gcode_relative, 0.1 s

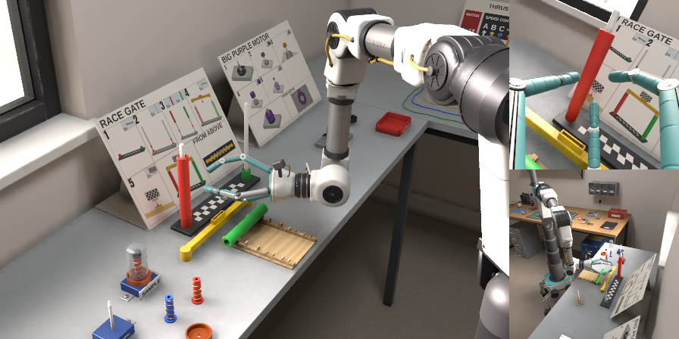R 320 -689 137, 90 -44 -6, -45 -89 -12, 47, tips 0 -30 199, 26 15 200, -26 15 199. Base. Camera 631 589 957, -27 -82 -51, -95 31 1

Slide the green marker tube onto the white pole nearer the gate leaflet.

G91 G1 X-4.7 Y3.3 Z3.5 A3.3 B0.3 C-2.6 S47.1
